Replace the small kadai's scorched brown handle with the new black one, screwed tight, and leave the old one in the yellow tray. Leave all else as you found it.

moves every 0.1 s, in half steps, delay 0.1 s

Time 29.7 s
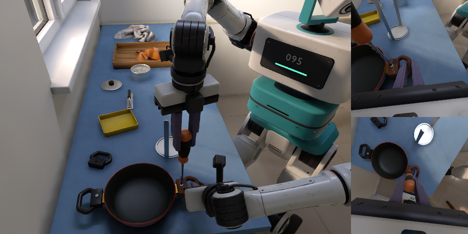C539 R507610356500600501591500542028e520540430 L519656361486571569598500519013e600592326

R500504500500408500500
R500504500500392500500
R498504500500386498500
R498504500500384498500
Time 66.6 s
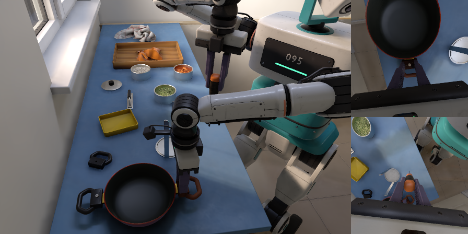C539 R531602411500600500589500454028e494552474 L507651356500600500483500599030e580567350

hold
hold
hold
hold
L500494500
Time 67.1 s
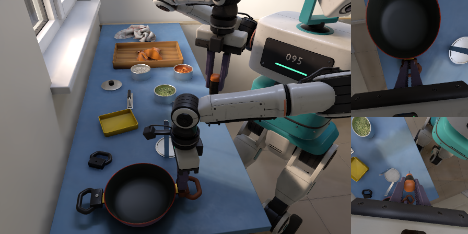C539 R531602411500600500589500454028e494552474 L507651356500600500483500599008e580567350

L500488500
L500482500
L500478500
L500482500
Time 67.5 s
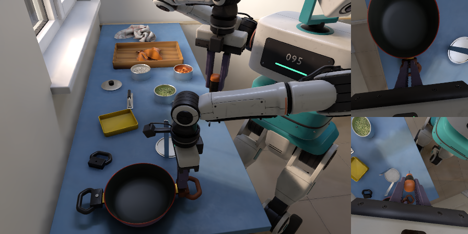C539 R531602411500600500589500454028e494552474 L507648356500600500483500599008e580565350

L500488500
hold
hold
hold
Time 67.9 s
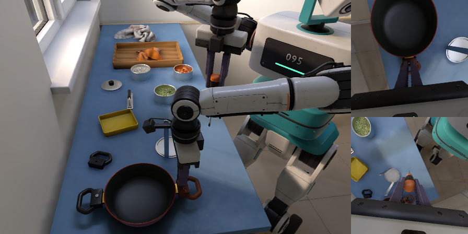C539 R531602411500600500589500454028e494552474 L507646356500600500483500599008e581564350

L513500504
L533500510
L556504515
L573512520
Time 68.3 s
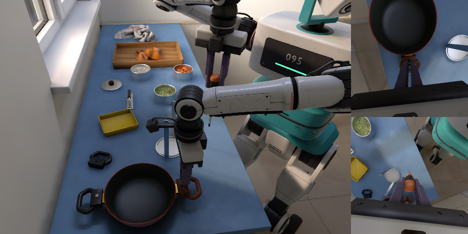C539 R531602411501600500589500454028e494552474 L510646357500600500483500599008e583562347

L584526522
L584540524
L571550521
L554556516
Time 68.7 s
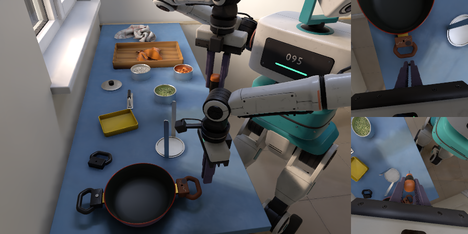C539 R531602411501600500589500454028e493552474 L527651362499600500483500599008e593554339

L533548512e501506496
L515536505
L505520503
L502510500500500500520
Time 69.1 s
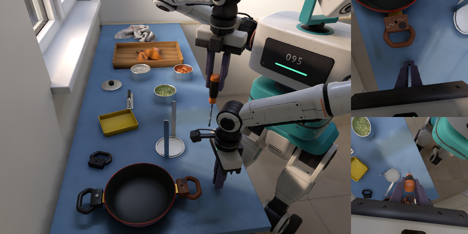C539 R531602411500600500589500454028e494552474 L535661364500600500483500599008e594555337

L500504500
hold
hold
hold
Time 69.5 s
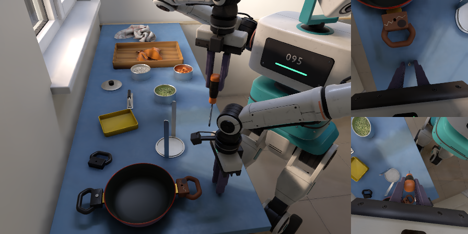C539 R531602411500600500589500454028e494552474 L535663364500600500483500599028e594556337

hold
L500490500
L500478500500500500540
L493456497500500500540
L485438495500500500540
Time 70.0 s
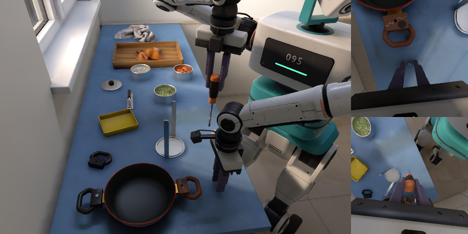C539 R531602411500600500589500454028e494552474 L535660364499600500483500599028e594555337

L461428489500500500529
L437428482
L414446476
L403470472
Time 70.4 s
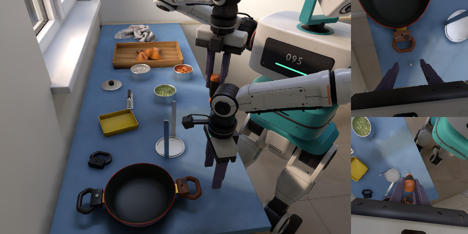C539 R531602411500600500589500454028e494552474 L527646362499600500483500599068e594552339

L414494476500502500500
L433510483
L461516489
L484514493
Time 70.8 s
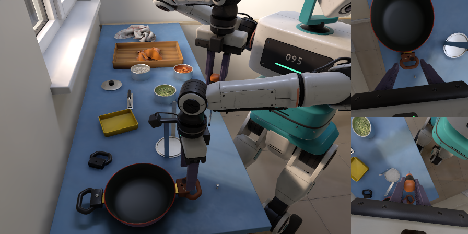C539 R531602411500600500589500454028e494552474 L509642357500600501484499599070e583562348

hold
hold
hold
L500506500
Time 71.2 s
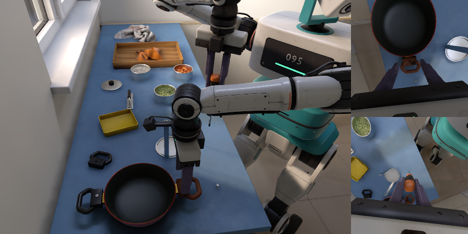C539 R531602411500600500589500454028e494552474 L507644356500600500484500599070e581564349

L498510500
L498518500
L498524500
L498528500500498500500
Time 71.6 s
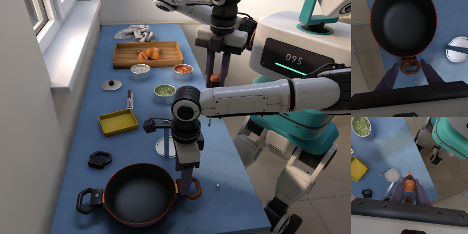C539 R531602411500600500589500454028e494552474 L507646356500600500484500599070e581565349

L498528502
L500522502
L500514500
L500508498
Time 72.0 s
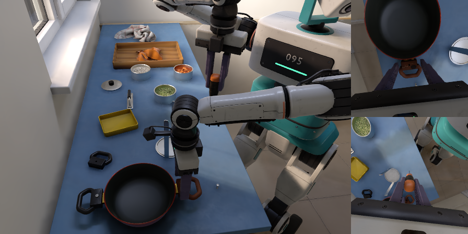C539 R531602411500600500589500454028e494552474 L507652357500600500483500599070e580568350

hold
hold
L500500500500500500460
L500500500500500500460
L500500500500500500460
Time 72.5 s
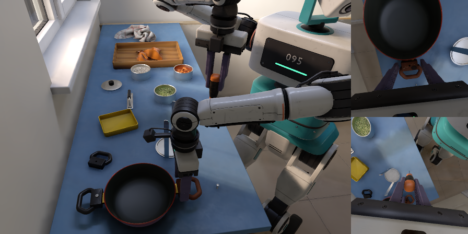C539 R531602411500600500589500454028e494552474 L507653356500600500483500599070e580568350

hold
L500500500500500500460
L502502502500500500490
L502502502500500500490
L502502502500500500490
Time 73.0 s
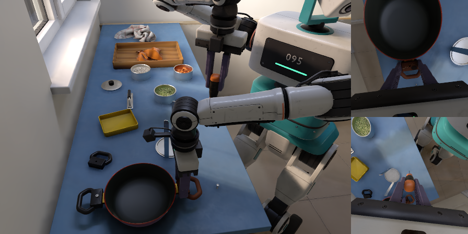C539 R531602411500600500589500454028e494552474 L507653356500600500483500599051e580568350

hold
hold
L500502500
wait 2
L500502500500502500500
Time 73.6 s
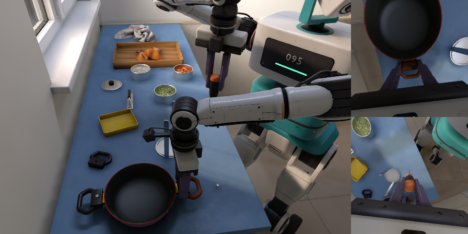C539 R531602411500600500589500454028e494552474 L507653356500600500483500599051e580569350

L502502500502502498500
L504502501502500498500
L507502503499500496500
L515502501
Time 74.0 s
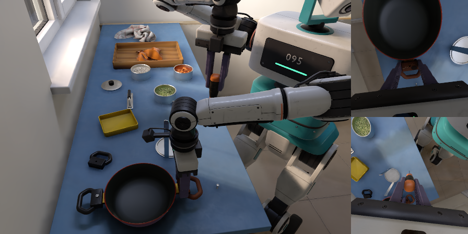C539 R531602411500600500589500454028e494552474 L507653356502600500483500599051e579569350

L523502504
L532502506
L536502505e522472477
L527502505e519478484
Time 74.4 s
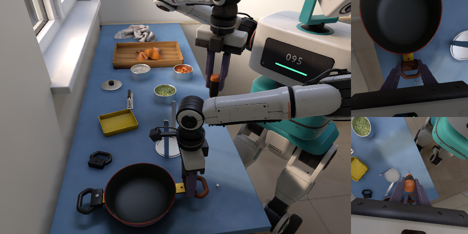C539 R531602411500600500589500454028e494552474 L513653357502600500484500599051e582566347

L515498503e511488492
Le504498497
R500498500 L502498498
hold
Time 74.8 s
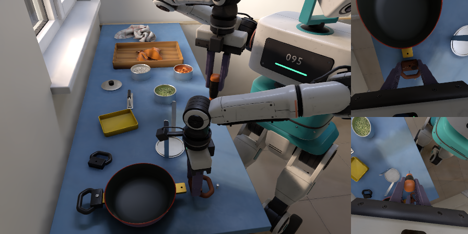C539 R531602411500600500589500454028e494552474 L516653358503600500484500599051e584563345

hold
L502480498
L505458493
L507430482502504500500
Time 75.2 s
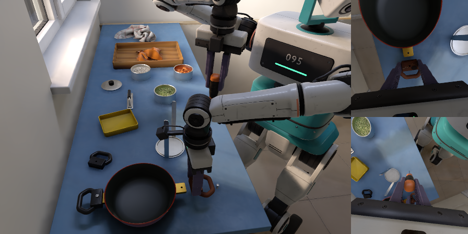C539 R531602411501600500589500454028e494552474 L516650357503600500483501599051e585562345

L506408470502510500500
L505394454500514500500
L504392448500516498500
L502398447500516498500
